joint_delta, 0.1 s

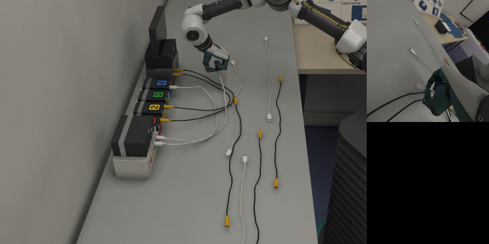R joints -32 128 58 -51 99 -25, 416 -553 903, 11 1 -99, -99 1 -11, 0, tips 17 37 106, 19 52 108, 6 44 70, -10 41 61, -21 40 55. Torso joints 193. Base. Camera 996 778 1815, -25 -75 -62, -93 37 -8

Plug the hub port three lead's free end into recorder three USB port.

R501505504502500507500t501504498i500496498m500500500r500500499l500500500 B510517528
